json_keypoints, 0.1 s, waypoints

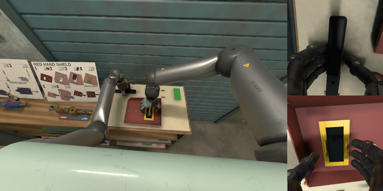R 461 -11 71, 1 1 -100, -2 100 1, 61, tips 0 -39 145, 23 39 146, 0 39 147, -23 39 146. L 624 182 34, 15 -10 -98, -99 -2 -15, 33, tips 0 28 145, 23 -23 146, 0 -23 146, -23 -23 146. Base. Head 4 57. Camera 123 5 771, 54 4 -84, 8 -100 0
{"right": {"points": [459.0, -12.5, 191.4, 461.2, -51.3, 70.9, 459.9, 29.3, 71.9], "thumb": [0.0, -39.5, 144.7], "index": [23.0, 38.6, 146.1], "middle": [0.0, 38.8, 146.5], "ring": [-23.0, 39.1, 146.4]}, "left": {"points": [605.7, 194.2, 152.4, 597.8, 181.6, 30.4, 650.3, 182.5, 38.5], "thumb": [0.0, 28.1, 144.8], "index": [23.0, -22.9, 146.4], "middle": [0.0, -22.8, 146.4], "ring": [-23.0, -22.8, 146.4]}, "base": [0.0, 0.0, 0.000], "head": [0.076, 1.001]}

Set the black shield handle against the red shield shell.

{"right": {"points": [459.3, -12.2, 191.3, 461.2, -51.3, 70.8, 460.6, 29.9, 71.8], "index": [23.0, 38.9, 146.1], "middle": [0.0, 38.3, 146.5], "ring": [-23.0, 38.1, 146.4]}, "left": {"points": [606.1, 194.5, 149.7, 610.0, 182.0, 29.4, 640.7, 182.5, 34.4], "thumb": [0.0, 18.8, 144.7], "index": [23.0, -18.0, 146.3], "middle": [0.0, -18.0, 146.3], "ring": [-23.0, -18.0, 146.3]}, "base": [0.1, -0.4, -0.001], "head": [0.073, 1.001]}
